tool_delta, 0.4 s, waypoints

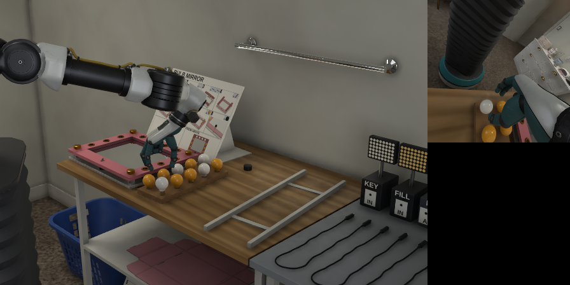R -164 659 1653, 0 100 0, -97 0 -23, 49, tips 15 15 125, 24 78 126, 7 79 126, -10 40 66, -22 39 59. Base. Camera 779, 0 34 94, 100 1 0

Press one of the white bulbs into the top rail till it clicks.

R502501542500500501500t500500500i500500500m500500500r500500499l500500500 B500500500
